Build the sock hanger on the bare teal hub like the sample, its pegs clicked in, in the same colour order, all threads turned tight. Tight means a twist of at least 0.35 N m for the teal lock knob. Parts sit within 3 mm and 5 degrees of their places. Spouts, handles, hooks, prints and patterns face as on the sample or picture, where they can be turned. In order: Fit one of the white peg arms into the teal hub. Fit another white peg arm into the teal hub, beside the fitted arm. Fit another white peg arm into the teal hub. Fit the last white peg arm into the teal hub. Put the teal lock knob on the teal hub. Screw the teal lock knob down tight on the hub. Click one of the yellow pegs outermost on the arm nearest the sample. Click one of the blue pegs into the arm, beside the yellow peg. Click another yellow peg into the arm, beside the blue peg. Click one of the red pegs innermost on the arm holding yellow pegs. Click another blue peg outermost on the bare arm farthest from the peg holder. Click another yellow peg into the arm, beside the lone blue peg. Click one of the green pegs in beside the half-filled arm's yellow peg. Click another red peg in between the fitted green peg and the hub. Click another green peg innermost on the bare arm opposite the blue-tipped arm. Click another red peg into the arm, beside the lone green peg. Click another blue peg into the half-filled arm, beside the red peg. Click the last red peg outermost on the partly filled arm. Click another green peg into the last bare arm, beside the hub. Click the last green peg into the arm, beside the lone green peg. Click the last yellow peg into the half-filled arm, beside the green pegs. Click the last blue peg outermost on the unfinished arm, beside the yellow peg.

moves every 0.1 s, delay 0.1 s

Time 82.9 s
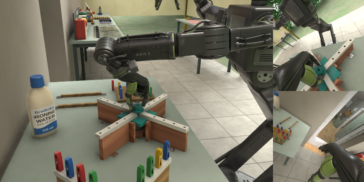C523 R541527605500600500400500502096t515488623i521606624m504606625r487607622l472604602e604533640 L496595431501600500422501438023t513479624i514426625m507456566r490458558l478459552e546538412

Lm499500506r500501503l501501505
L501499500500492501500i500501500m499499505r500499504l500500503
L501499500500478501500r500499504l500500503
Re499501500 L501499500500464500500m500500502l500500502e521498471
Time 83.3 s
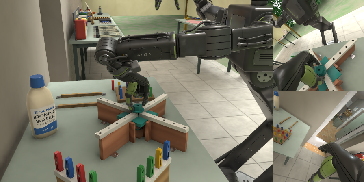C523 R541527605500600500400500502096t515488623i521606624m504606625r487607622l472604602e604533640 L496595431500600500432500426024t515480624i515426625m506456573r490458563l478460557e549538408

L501499499500453500500r500500502
L501498499501447501500m500500501r500501501e540496458
L501498500501445501500r500501501l501501501
L501498501501446501500
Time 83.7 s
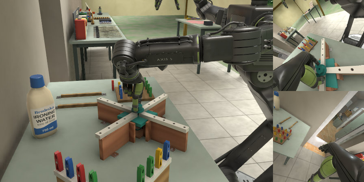C523 R541527604500600500400500502096t515488623i521606624m504606625r487607622l472604602e604533640 L496595431501600499501499400024t515480624i515426625m506457574r490459565l478460559e564537391

L501498501501449501500r500501501e539491474
L501498501501453501500
L501498501501460501500e523489488
L501499501500466501500
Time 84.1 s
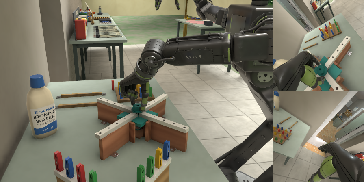C523 R541527604500600500400500502096t515488623i521606624m504606625r487607622l472604602e603533640 L496595431500600500566499425024t515480624i515426625m506457574r490460566l479461559e578533382

L501499500500467500500
L501499501501467500500
L501499501501467501500e502501499
L501499500500467500500e500506499
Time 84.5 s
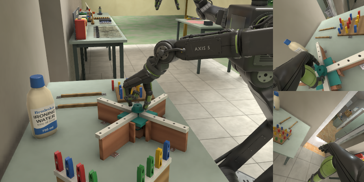C523 R541527604500600500400500502096t515488623i521606624m504606625r487607622l472604602e603533640 L496595431500600500594500465024t515480624i515426625m506457574r490460566l479461559e581531381

L500499499500464500500
L499498500500459501500
L499497500501456501500
L500499500501451500500
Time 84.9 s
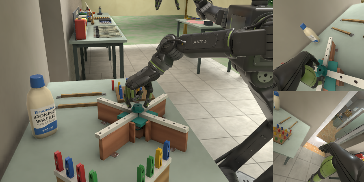C523 R541527604500600500400500502096t515488623i521606624m504606625r487607622l472604602e603533640 L496595431500600500597500523024t515480624i515426625m506457574r490460566l479461559e575531384

L500499500500447500500e461493527
L500499500500445500500
L500499500500444500500e460496536
L501500500500445499500
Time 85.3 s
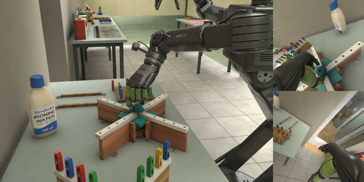C523 R541527605500600500400500502096t515488623i521606624m504606625r487607622l472604602e603533640 L495595431499600500550500587024t515480624i515426625m506457574r490460566l479461559e559530397

L502500500500446499500
L502501500501446499500e474496535
L502501499501447499500e477484537
L501497499500454500500e483484532
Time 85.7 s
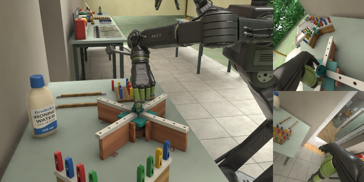C523 R541527605500600500400500502096t515488623i521606624m504606625r487607622l472604602e604533640 L496595431500600500471500596024t515480624i515426625m506457574r490460566l479461559e547528412

L501498500500465500500t500496500i500505500
L501499499500481500500
Li500505500
Lt500497501i500505500
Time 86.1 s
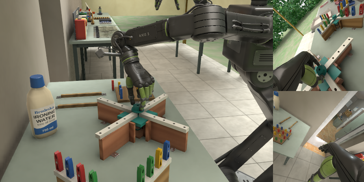C523 R541527605500600500400500502096t515488623i521606624m504606625r487607622l472604602e603533640 L496595432500600500441500581019t515477624i515430625m506457574r490460566l479461559e544527417

Li500505500
Lt500497500i500500499
Lt500495500i500499500
Lt500494500
Lt500497499i500505499
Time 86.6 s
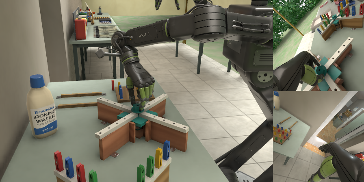C523 R541527605500600500400500502096t515488623i521606624m504606625r487607622l472604602e603533640 L496595432500600500441500581015t515473625i515430625m506456574r490460566l479461559e544527417

Lt501492497i502512497m500500497r500500498l500500498
Lt501486495i502518495r500500497
Lt501484495i502517495m500500497r500500497l501500497
L501499499500503500500m500500497r500500497
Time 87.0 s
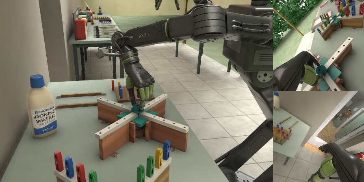C523 R541527605500600500400500502096t515488623i521606624m504606625r487607622l472604602e603533640 L496595432500600500441500581013t515472624i515432625m506456572r490460564l478461558e544527417

L501498499500516500500m500500497r500500497l501499498
L501498499500531500500m500500497r500500497l501499498e508489489
L501498499500543501500m500500497r500500497l500500498
L501498499500551501500m500500497l500500498
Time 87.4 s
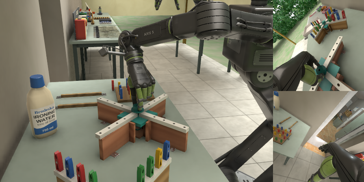C523 R541527605500600500400500502096t515488623i521606624m504606625r487607622l472604602e603533640 L496595431500600500480500598013t515472624i515432625m506456567r490460560l479460554e548524412

L501498499500554500500m500500497r500499497l500500498e523489471
L501499499500554500500
L501499499500554500500m500499498l500499498
L501499499500554500500
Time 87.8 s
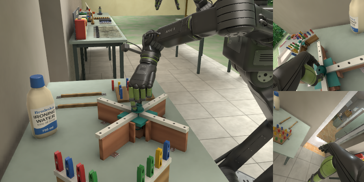C523 R541527605500600500400500502096t515488623i521606624m504606625r487607622l472604602e604533640 L496595431501600500558499581013t515472624i515433625m506456564r490459557l479460552e560521398

L501498499499554501500m500499498r500499499
L501498499499552501500
L501498498500549500500
L500498498500544500500r499498499l500499500
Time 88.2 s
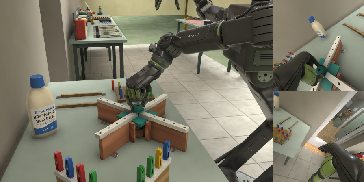C523 R541527604500600500400500502096t515488623i521606624m504606625r487607622l472604602e603533640 L496595431501600499599499516014t515472624i515433625m506455562r490458556l478459551e575526385

L500499499500539500500
L500499499501535500500
L500498498501532500500
L500498498500532500500e501510498
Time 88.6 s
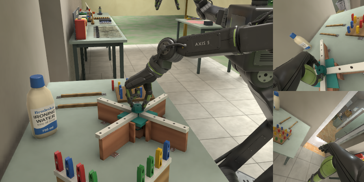C523 R541527604500600500400500502096t515488623i521606624m504606625r487607622l472604602e603533640 L496595431501600500592499462014t516472624i515433625m506455562r490457556l478458551e580528381

L500499498500533500500
L500499498500533500500
L500499498500534500500
L501500499500538500500
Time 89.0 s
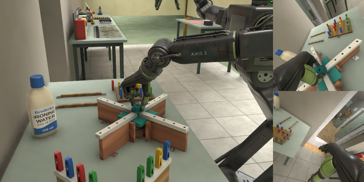C523 R541527605500600500400500502096t515488623i521606624m504606625r487607622l472604602e604533640 L496595431500600499562500422013t517472624i515433625m506455562r490457556l478458551e577533382

L501500499500543499500t498485496
L501500499500547499500
L501500499500552499500e460507530
L501500499500554499500
